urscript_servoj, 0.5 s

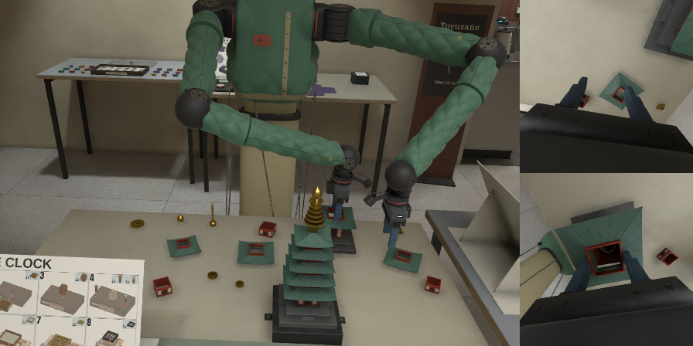R joints 70 2 -109 95 71 -75 10, 536 239 125, -5 -4 -100, 100 -3 -5, 58. L joints 86 55 -123 102 78 -55 -40, 701 379 142, 0 0 -100, -100 3 0, 67. Torso joints 842. Base. Camera 1816 -12 889, -90 -1 -44, -2 100 3
servoj([1.2266, 0.0435, -1.8996, 1.6529, 1.2337, -1.3074, 0.1694]) # right
rq_move(121) # right
servoj([1.5047, 0.9553, -2.1473, 1.7727, 1.3630, -0.9630, -0.7055]) # left
rq_move(101) # left
set_torso([0.842])
set_base([0.000, 0.000, 0.0000])

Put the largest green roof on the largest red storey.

servoj([1.2214, 0.0391, -1.9053, 1.6421, 1.2301, -1.3100, 0.1672]) # right
rq_move(148) # right
set_base([0.000, 0.000, 0.0002])
